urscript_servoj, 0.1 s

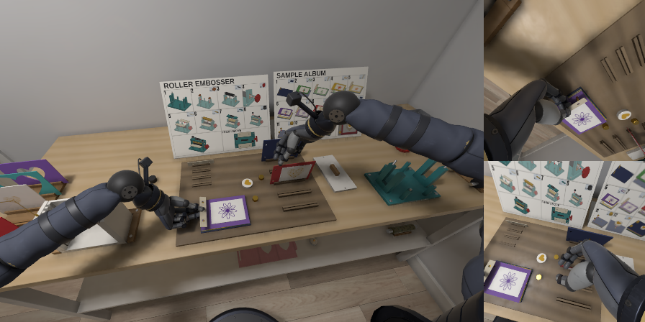R joints 80 62 -79 110 83 -65 67, 516 -202 158, -25 47 -84, 93 -11 -34, 17, tips 15 31 125, 24 63 125, 6 63 126, -10 40 66, -21 39 59. L joints 48 46 -64 112 79 -69 146, 450 61 48, 0 -92 -39, 1 -39 92, 0, tips 15 -42 124, 23 -54 125, 6 -54 125, -11 -43 56, -22 -42 51. Torso joints 662. Base. Head -10 46. Camera 130 -15 575, 69 -12 -72, -17 -98 0
servoj([1.3940, 1.0867, -1.3802, 1.9188, 1.4460, -1.1401, 1.1762]) # right
rq_move(209) # right
set_thumb([0.015, 0.031, 0.125]) # right
set_index([0.024, 0.063, 0.125]) # right
set_middle([0.006, 0.063, 0.126]) # right
set_ring([-0.010, 0.040, 0.066]) # right
set_little([-0.021, 0.039, 0.059]) # right
servoj([0.8398, 0.8081, -1.1116, 1.9494, 1.3780, -1.2130, 2.5448]) # left
rq_move(255) # left
set_thumb([0.015, -0.042, 0.124]) # left
set_index([0.023, -0.054, 0.125]) # left
set_middle([0.006, -0.054, 0.125]) # left
set_ring([-0.011, -0.043, 0.056]) # left
set_little([-0.022, -0.042, 0.051]) # left
set_torso([0.662])
set_base([0.000, 0.000, 0.0000])
set_head([-0.1754, 0.7987])

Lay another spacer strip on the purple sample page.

servoj([1.3319, 1.2488, -1.3330, 1.9172, 1.4974, -0.9810, 0.9512]) # right
rq_move(208) # right
set_thumb([0.015, 0.030, 0.125]) # right
set_index([0.024, 0.063, 0.126]) # right
servoj([0.8302, 0.8046, -1.1171, 1.9452, 1.3614, -1.2033, 2.5502]) # left
set_thumb([0.016, -0.056, 0.119]) # left
set_index([0.022, -0.046, 0.123]) # left
set_middle([0.006, -0.047, 0.122]) # left
set_ring([-0.011, -0.044, 0.055]) # left
set_base([0.000, 0.000, 0.0002])
